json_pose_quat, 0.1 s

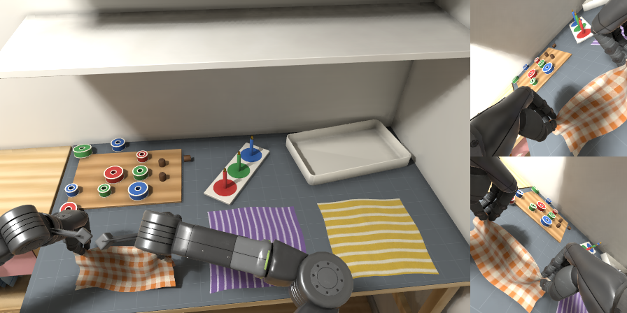R 582 -70 89, 0 -1 -100, 100 9 0, 0, tips 15 30 124, 21 44 123, 4 44 123, -12 47 122, -28 49 109. L 610 113 85, 0 0 -100, -97 23 0, 0, tips 16 -35 124, 22 -48 125, 4 -46 125, -13 -47 122, -27 -49 109. Base. Camera 39 -187 855, 74 -8 -67, -10 -100 1
{"right": {"position": [0.582, -0.070, 0.089], "rotation": [0.003, 0.676, 0.737, -0.001], "gripper": 0.000, "thumb": [0.015, 0.030, 0.124], "index": [0.021, 0.044, 0.123], "middle": [0.004, 0.044, 0.123], "ring": [-0.012, 0.047, 0.122], "little": [-0.028, 0.049, 0.109]}, "left": {"position": [0.610, 0.113, 0.085], "rotation": [0.002, 0.620, -0.784, 0.000], "gripper": 0.000, "thumb": [0.016, -0.035, 0.124], "index": [0.022, -0.048, 0.125], "middle": [0.004, -0.046, 0.125], "ring": [-0.013, -0.047, 0.122], "little": [-0.027, -0.049, 0.109]}, "base": [0.000, 0.000, 0.000]}

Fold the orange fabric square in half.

{"right": {"position": [0.580, -0.071, 0.102], "rotation": [0.002, 0.673, 0.740, -0.001], "thumb": [0.016, 0.043, 0.120], "index": [0.020, 0.039, 0.121], "middle": [0.004, 0.043, 0.123], "ring": [-0.012, 0.048, 0.121], "little": [-0.028, 0.050, 0.109]}, "left": {"position": [0.603, 0.113, 0.098], "rotation": [0.002, 0.624, -0.781, 0.000], "thumb": [0.016, -0.047, 0.120], "index": [0.020, -0.041, 0.122], "middle": [0.005, -0.042, 0.123]}}
